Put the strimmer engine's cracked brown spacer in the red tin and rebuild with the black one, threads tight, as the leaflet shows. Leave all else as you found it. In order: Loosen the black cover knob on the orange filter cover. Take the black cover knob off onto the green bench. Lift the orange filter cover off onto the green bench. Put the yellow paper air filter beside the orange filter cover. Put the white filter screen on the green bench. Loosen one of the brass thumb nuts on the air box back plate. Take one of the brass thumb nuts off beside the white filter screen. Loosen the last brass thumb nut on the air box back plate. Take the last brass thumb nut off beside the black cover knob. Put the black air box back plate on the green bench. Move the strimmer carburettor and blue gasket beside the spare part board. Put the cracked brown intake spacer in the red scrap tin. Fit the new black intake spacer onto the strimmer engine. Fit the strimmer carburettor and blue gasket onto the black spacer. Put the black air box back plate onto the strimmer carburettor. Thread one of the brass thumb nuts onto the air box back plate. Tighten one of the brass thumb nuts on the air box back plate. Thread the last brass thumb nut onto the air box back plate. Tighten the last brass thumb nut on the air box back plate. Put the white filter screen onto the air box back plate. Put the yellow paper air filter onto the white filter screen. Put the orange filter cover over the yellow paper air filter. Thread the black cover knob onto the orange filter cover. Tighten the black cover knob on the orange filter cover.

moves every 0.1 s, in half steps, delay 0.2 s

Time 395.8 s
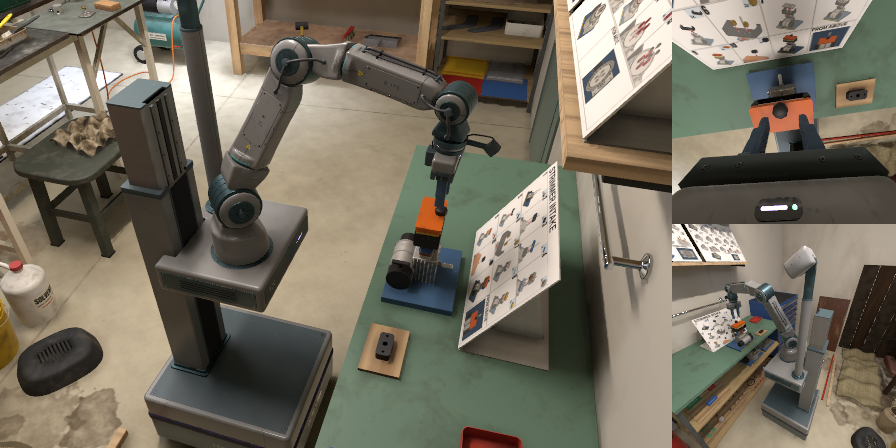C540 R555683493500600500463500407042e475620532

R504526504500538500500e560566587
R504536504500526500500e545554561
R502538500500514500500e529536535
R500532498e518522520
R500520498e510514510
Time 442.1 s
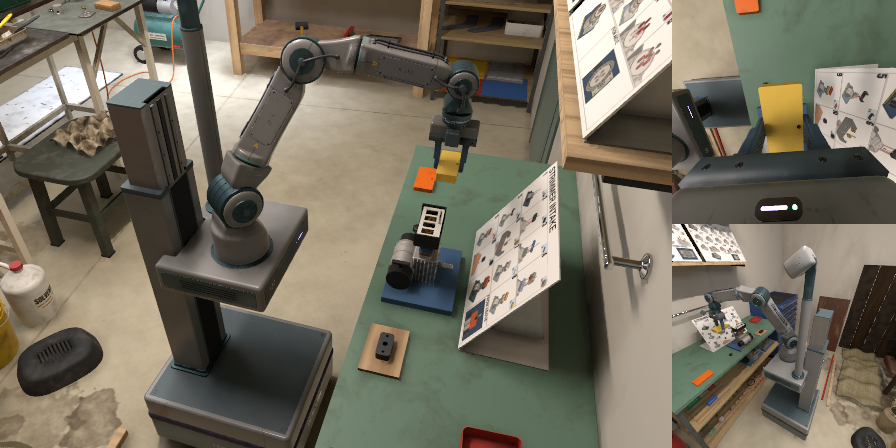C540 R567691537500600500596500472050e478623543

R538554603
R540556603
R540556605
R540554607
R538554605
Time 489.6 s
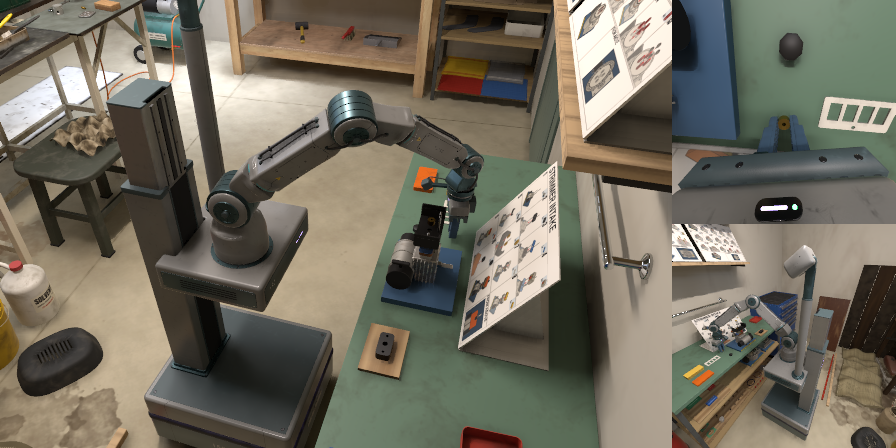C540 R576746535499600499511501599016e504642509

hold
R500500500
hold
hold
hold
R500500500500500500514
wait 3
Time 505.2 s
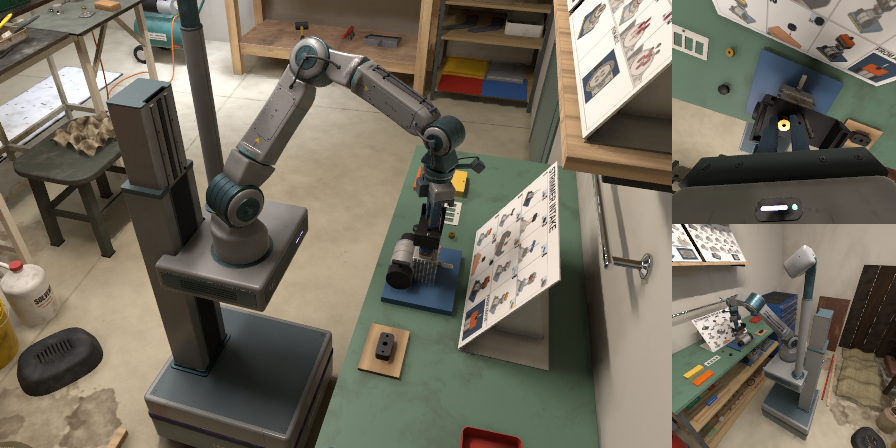C540 R553706501500600499528499404016e484630553

R500500500502382500500
R500500500500382500500
R500500500500382500500
R500500500500382500500
R500500500502382498500
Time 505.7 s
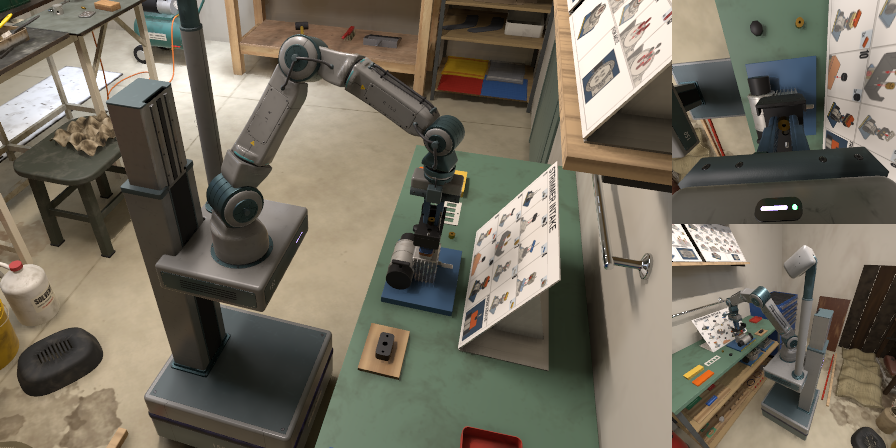C540 R553706501500600500598500481016e479623542

R500500500502382498500e491490472
R500500500500380500500
R500500500500380500500
R500500500500382498500
R500498500500382498500
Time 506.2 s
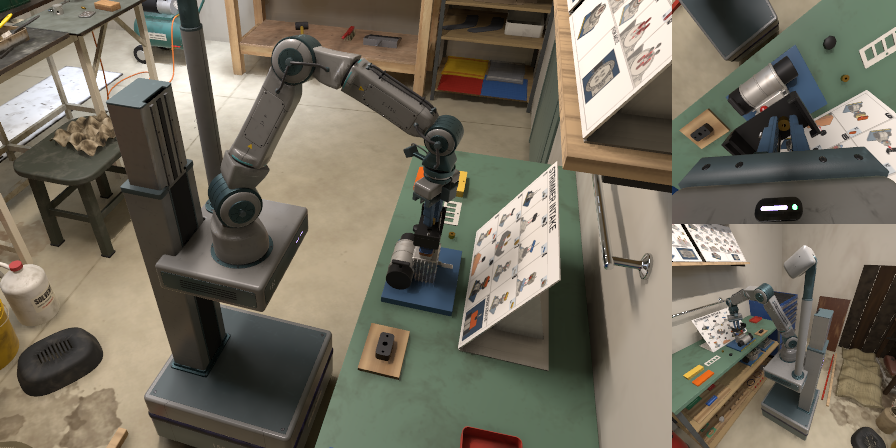C540 R553706501500600500553500585016e475619532

R502498500500382500500
R502498502502382500500
R502498502502380500500e496496486
R502498502500380498500
R502498502500382498500
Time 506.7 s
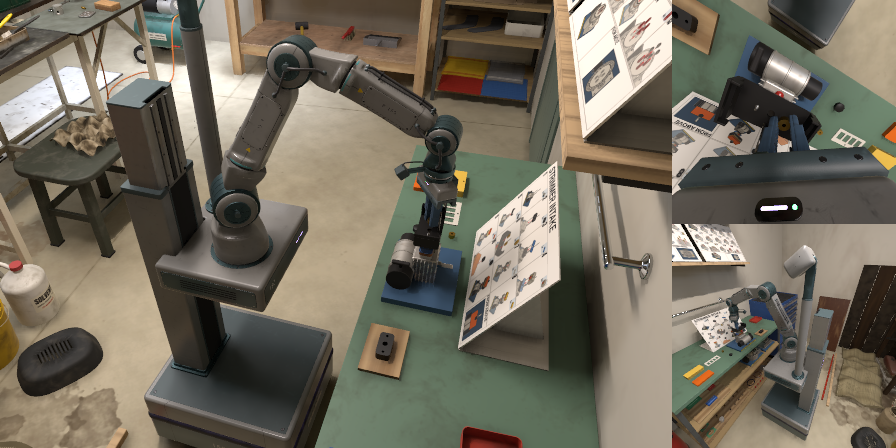C540 R553706501499600500450500587016e474618527

R500498502502382498500
R500498502502382500500
R500498502500380500500
R500498502500380500500
R500498502502382500500
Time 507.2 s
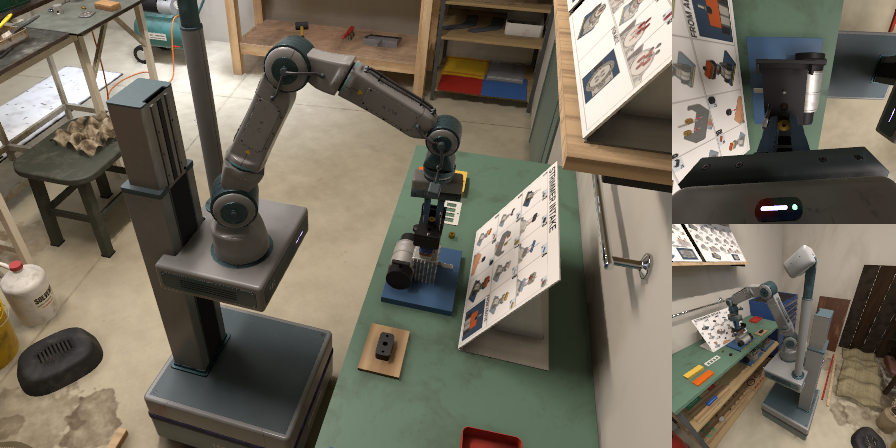C540 R553706501500600500400500507016e473617523

R500498502502390500500e498500492
R500498502502402498500
R500498502500430498500
R500498502500468500500
R500498502500492500500
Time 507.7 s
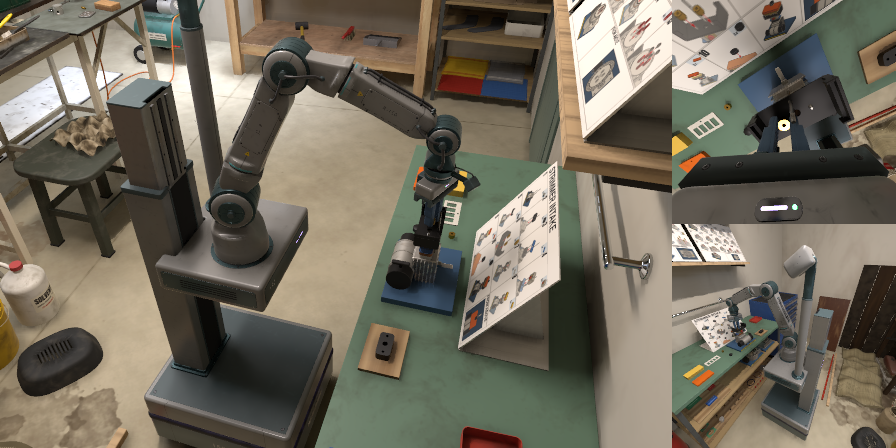C540 R553706501500600500439500421016e472617519

hold
hold
R500498502502502500510
R500498502502502500509
hold
hold
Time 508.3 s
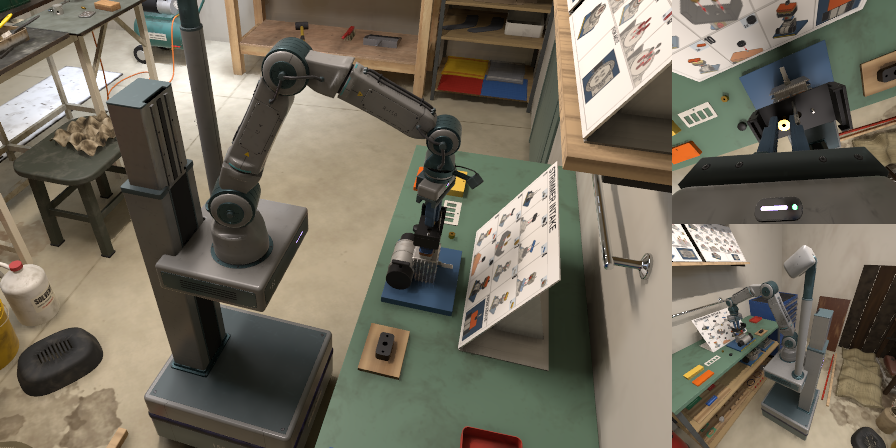C540 R553706501500600500446500416018e472617519

R496492500500518500500
R488478504500550500500
R486474504500582500500
R490486502500604500500
R498498500500616502500
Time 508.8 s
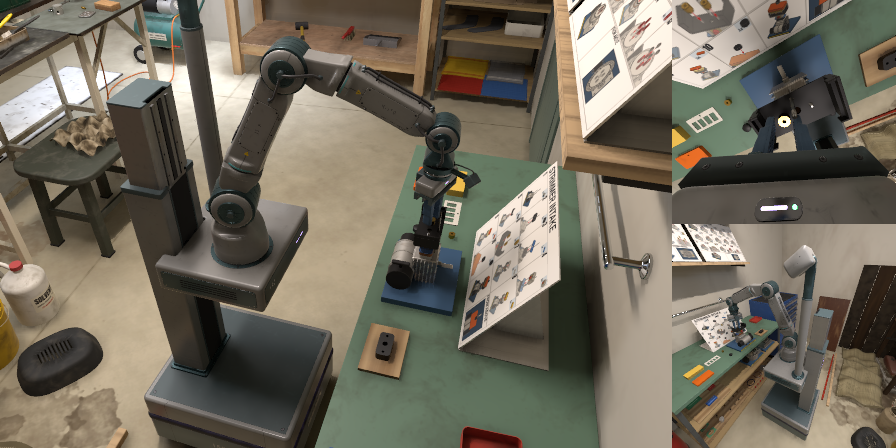C540 R551703502500600500427500432025e469616520

R500500500500618502500
R500500500500618502500
R500500500500620502500e506502520
R500500500500620500500
R500500500500618500500
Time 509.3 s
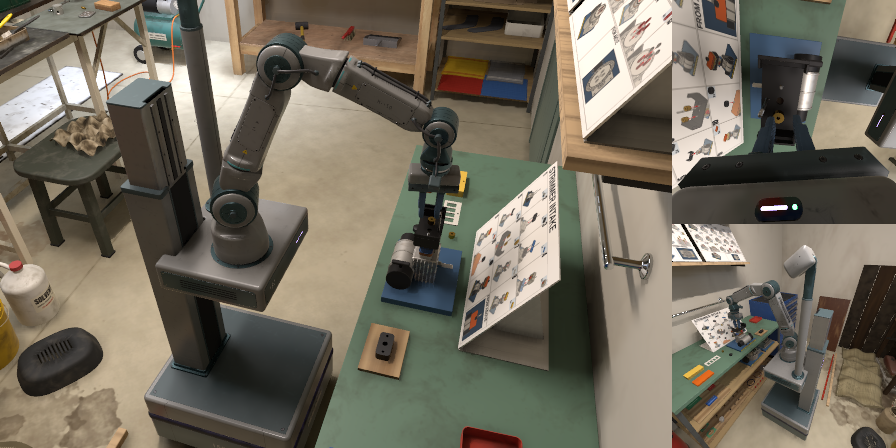C540 R551702502500600500402500519025e469616522

R500500498500618502500
R500500498500618502500
R500500502500618502500
R498500500500620500500e506504522
R500500500500620500500
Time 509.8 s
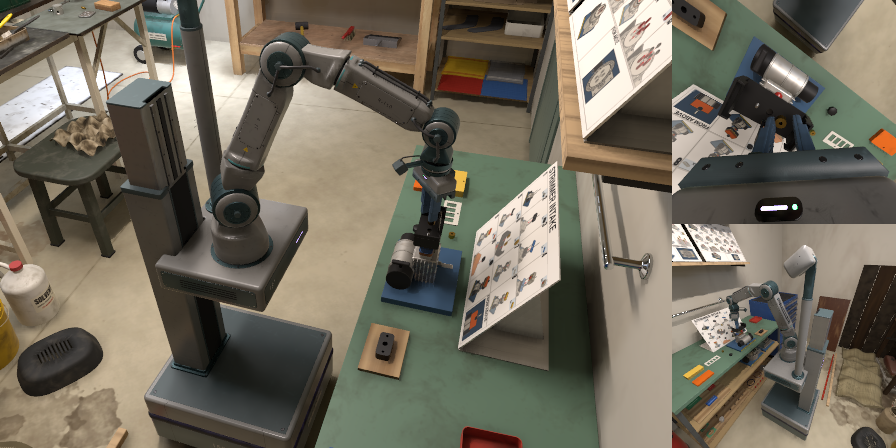C540 R551702501500600500472500596025e470616526

R500500500500618502500
R500500498500618502500
R500500500500618500500
R500500502500618500500e508508526
R500500500500620502500
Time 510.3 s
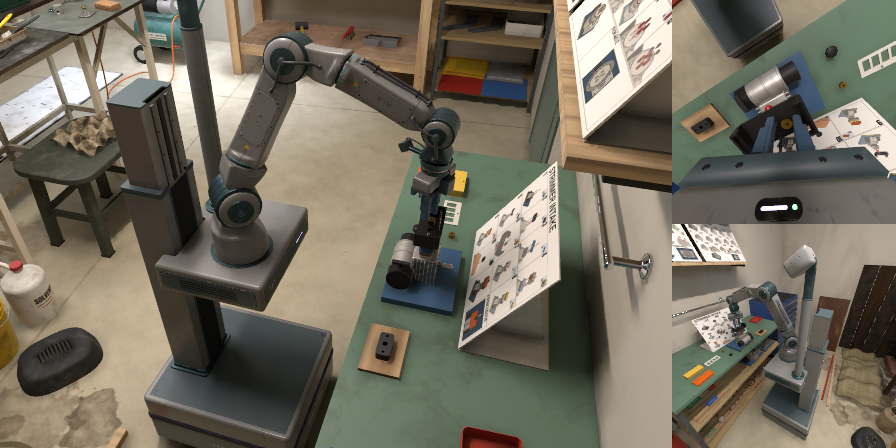C540 R551702501500600500579500561025e472617532

R502502500500620502500
R500500500500618500500
R498500500500618500500e511512534
R500500500500618502500
R500500500500618502500
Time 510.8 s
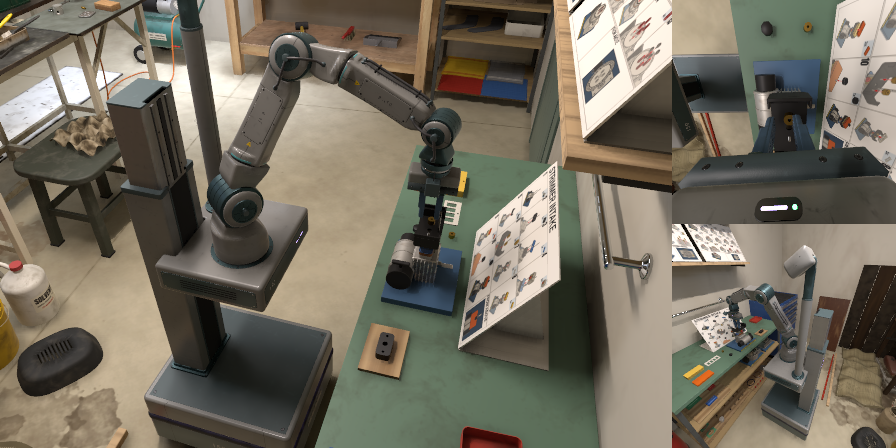C540 R551702502500600500595500467025e474620538

R500500498500618500500
R500500498498620500500
R500502500500620502500e525530548
R504510500500610502500
R512524496500596502500
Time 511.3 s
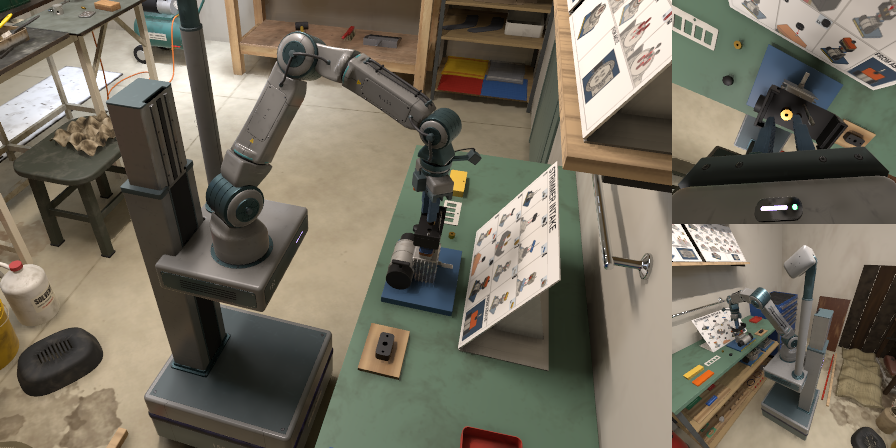C540 R551702501500600500515500401025e478624548

R514526496500568500500e539544535
R508514496500532500500
hold
R498500498500500500500
R500500500
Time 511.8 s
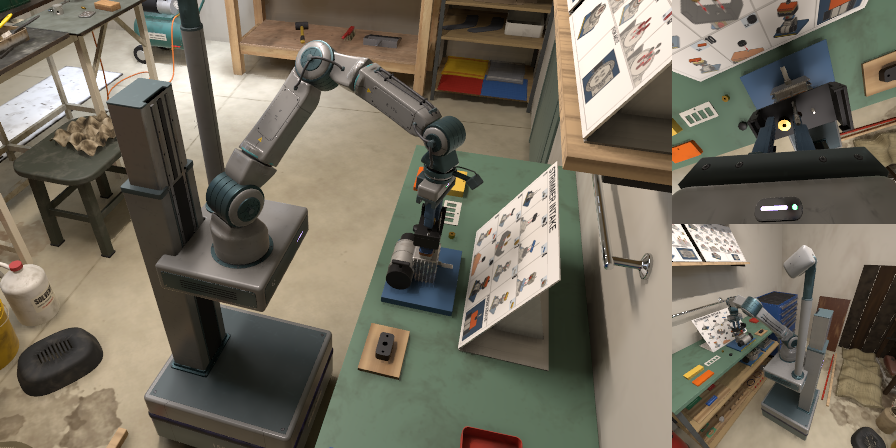C540 R553706501500600500445500416025e487634558

R500500502500500500487
hold
hold
hold
hold
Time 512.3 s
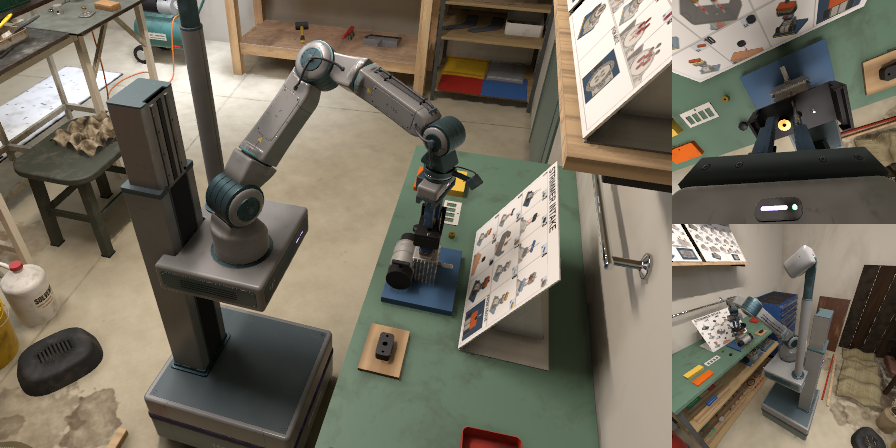C540 R553706501500600500445500416025e487634558

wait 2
R500500500500500500495
R500500500500482500500
R500500500500448500500
R500500500500418498500
R500500500500396498500
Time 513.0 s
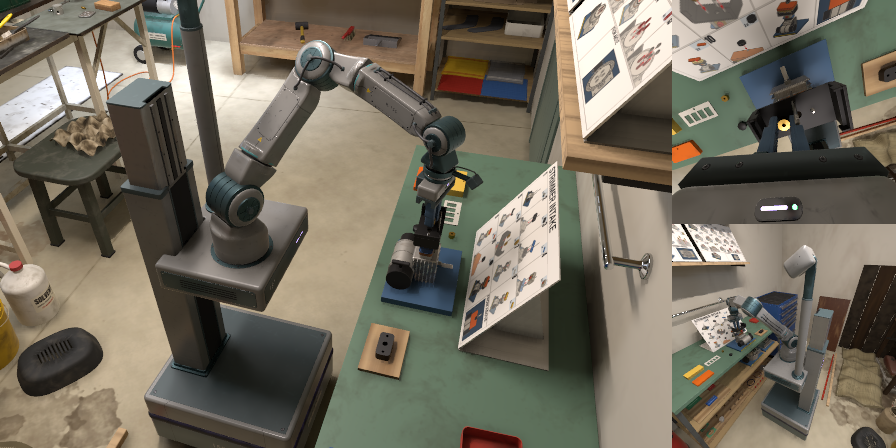C540 R553706501500600500449500414016e486633558

R500500500500386498500
R500498500502382500500
R500498500502382500500
R500498502502382498500e483480462
R500498502502382498500
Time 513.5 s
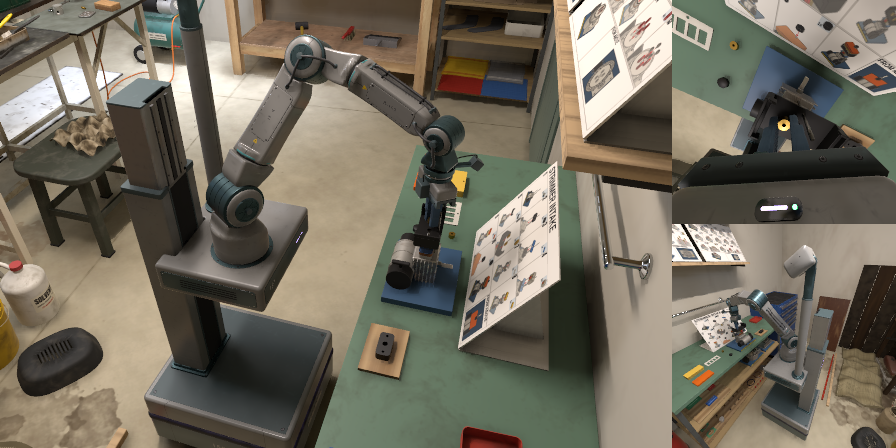C540 R553706501500600499538500408016e481626548

R500498502500380500500
R500498502500380500500
R500498500502382500500
R500498500502382500500
R500498500502382500500
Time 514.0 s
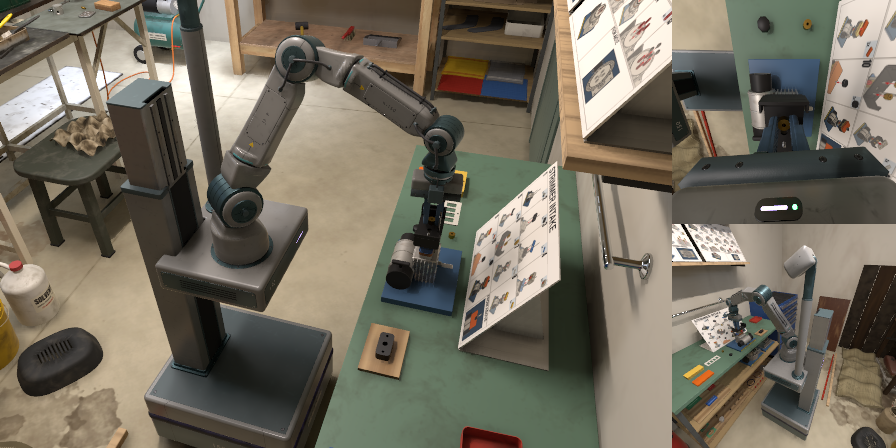C540 R553706501500600499600500502016e476620536

R500498502502382498500e492492478
R500498502500380498500
R500498502500380498500
R500498500500382500500
R500498500500382500500
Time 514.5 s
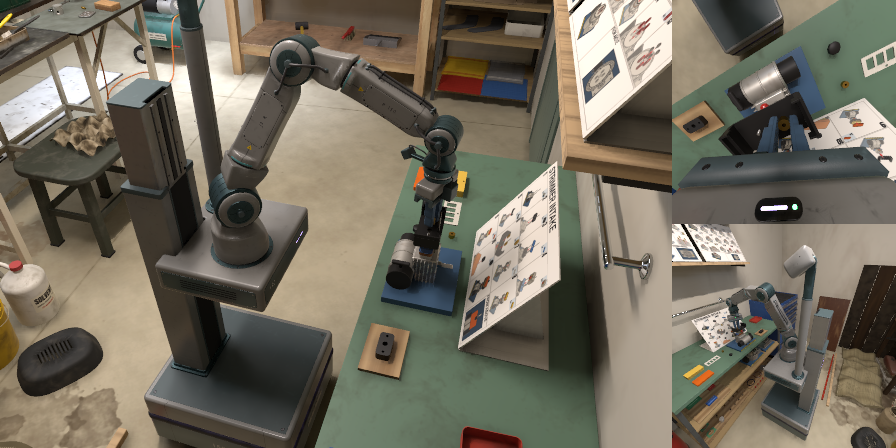C540 R553706501500600500544500590016e474618529

R500498500502382500500
R500498500502380500500
R500498500500380500500
R500498500500382498500e496498490
R500498500500382498500
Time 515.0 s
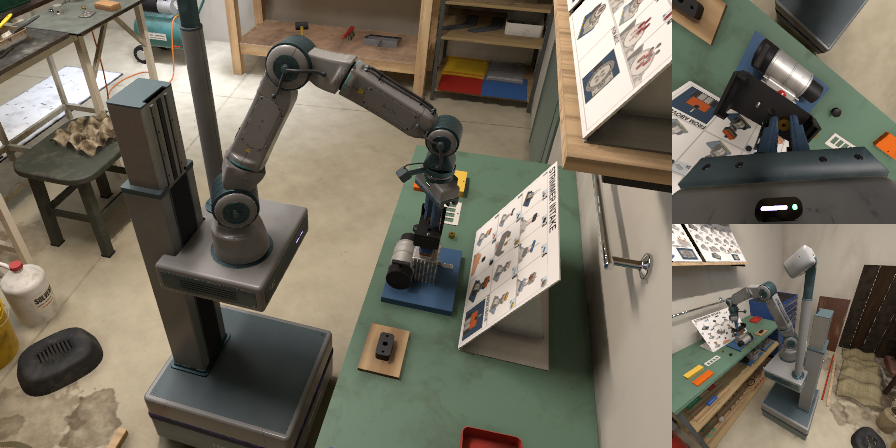C540 R553706501500600500450500586016e473617525

R500498500500382500500
R500498500500382500500
R500498500500380498500
R500498500500380498500
R500498500500390500500
